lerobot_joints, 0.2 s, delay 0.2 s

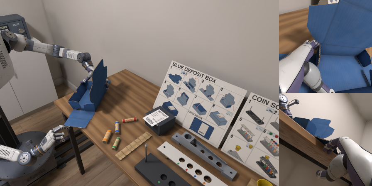R joints -6 13 9 85 135 -55 -116, 523 -217 721, 75 58 -31, 25 19 95, 56, tips 15 11 125, 24 82 126, 6 83 125, -10 40 66, -21 39 59. L joints 48 43 -51 93 75 -45 55, 620 99 830, -9 -79 -61, -99 0 15, 96, tips 15 36 106, 21 -130 107, 4 -131 108, -13 -131 105, -31 -125 83. Torso joints 583. Base. Camera 962 -979 1553, -3 81 -58, 100 4 0
{"right_j1.pos": -6.2, "right_j2.pos": 13.0, "right_j3.pos": 8.9, "right_j4.pos": 85.0, "right_j5.pos": 134.7, "right_j6.pos": -54.8, "right_j7.pos": -116.4, "right_grip.pos": 58, "right_thumb_x.pos": 15.3, "right_thumb_y.pos": 11.1, "right_thumb_z.pos": 124.7, "right_index_x.pos": 24.0, "right_index_y.pos": 81.9, "right_index_z.pos": 125.6, "right_middle_x.pos": 6.3, "right_middle_y.pos": 82.6, "right_middle_z.pos": 124.9, "right_ring_x.pos": -9.7, "right_ring_y.pos": 40.3, "right_ring_z.pos": 65.9, "right_little_x.pos": -21.4, "right_little_y.pos": 38.8, "right_little_z.pos": 59.4, "left_j1.pos": 47.6, "left_j2.pos": 42.6, "left_j3.pos": -50.7, "left_j4.pos": 93.3, "left_j5.pos": 74.8, "left_j6.pos": -45.0, "left_j7.pos": 54.9, "left_grip.pos": 100, "left_thumb_x.pos": 14.9, "left_thumb_y.pos": 36.4, "left_thumb_z.pos": 106.3, "left_index_x.pos": 21.1, "left_index_y.pos": -129.6, "left_index_z.pos": 107.1, "left_middle_x.pos": 4.2, "left_middle_y.pos": -130.7, "left_middle_z.pos": 108.2, "left_ring_x.pos": -12.8, "left_ring_y.pos": -130.8, "left_ring_z.pos": 104.7, "left_little_x.pos": -30.8, "left_little_y.pos": -125.3, "left_little_z.pos": 82.8, "t1.pos": 582.9, "forward.pos": 0.0, "left.pos": 0.0, "turn_left.pos": 0.0}

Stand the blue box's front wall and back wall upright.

{"right_j1.pos": -3.2, "right_j2.pos": 15.0, "right_j3.pos": 8.4, "right_j4.pos": 81.1, "right_j5.pos": 135.0, "right_j6.pos": -57.7, "right_j7.pos": -115.0, "right_grip.pos": 59, "right_thumb_x.pos": 15.4, "right_thumb_y.pos": 11.2, "right_thumb_z.pos": 124.7, "right_index_x.pos": 23.9, "right_index_y.pos": 81.3, "right_index_z.pos": 125.5, "right_middle_x.pos": 6.3, "right_middle_y.pos": 82.7, "right_middle_z.pos": 124.9, "right_ring_x.pos": -9.7, "right_ring_y.pos": 39.5, "right_ring_z.pos": 65.2, "right_little_x.pos": -21.2, "right_little_y.pos": 38.8, "right_little_z.pos": 59.5, "left_j1.pos": 47.5, "left_j2.pos": 42.6, "left_j3.pos": -50.6, "left_j4.pos": 93.4, "left_j5.pos": 74.9, "left_j6.pos": -44.9, "left_j7.pos": 54.8, "left_grip.pos": 100, "left_thumb_x.pos": 14.9, "left_thumb_y.pos": 36.4, "left_thumb_z.pos": 105.3, "left_index_x.pos": 20.8, "left_index_y.pos": -128.1, "left_index_z.pos": 108.7, "left_middle_x.pos": 4.2, "left_middle_y.pos": -130.8, "left_middle_z.pos": 108.0, "left_ring_x.pos": -12.8, "left_ring_y.pos": -130.3, "left_ring_z.pos": 105.2, "left_little_x.pos": -30.7, "left_little_y.pos": -125.3, "left_little_z.pos": 82.7, "t1.pos": 582.8, "forward.pos": 0.1, "left.pos": 0.1, "turn_left.pos": 0.0}
